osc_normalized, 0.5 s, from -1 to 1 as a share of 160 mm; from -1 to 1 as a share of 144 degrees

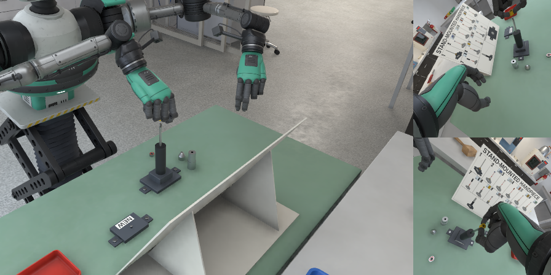R 502 13 186, 3 6 -100, 100 0 3, 1, tips 18 34 106, 18 57 108, 7 43 67, -10 41 59, -21 41 54. L 566 263 173, 1 -1 -100, -58 82 -2, 38, tips 15 -20 124, 24 -73 125, 6 -73 125, -9 -40 66, -21 -39 60. Base. Camera 1066 -528 656, -51 66 -55, 76 64 6

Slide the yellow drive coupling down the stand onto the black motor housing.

[0.002, -0.004, -0.030, 0.000, 0.000, 0.000, 1.00, 0.000, 0.000, 0.000, 0.000, 0.000, 0.000, 0.000, 0.000, 0.000, 0.000, 0.000, 0.000, 0.000, 0.000, 0.000, 0.000, 0.000, 0.000, 0.000, 0.000, 0.000, 0.21, 0.000, 0.000, 0.000, 0.000, 0.000, 0.000, 0.000, 0.000, 0.000, 0.000, 0.000, 0.000, 0.000, 0.000, 0.000, 0.000, 0.000, 0.000]
